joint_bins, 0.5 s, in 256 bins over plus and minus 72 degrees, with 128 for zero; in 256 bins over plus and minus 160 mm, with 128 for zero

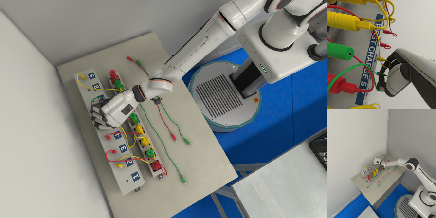R joints -2 54 81 19 -32 -69, 947 -21 176, 67 -59 -45, 70 71 9, 0, tips 23 53 154, 26 79 158, 9 64 88, -14 62 79, -31 60 72. Torso joints 580. Base. Camera 849 273 891, -20 -25 -95, -89 45 7

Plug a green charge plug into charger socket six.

128 130 127 127 127 129 0 130 136 123 130 120 122 128 128 128 128 128 128 128 128 128 128 128 128 128
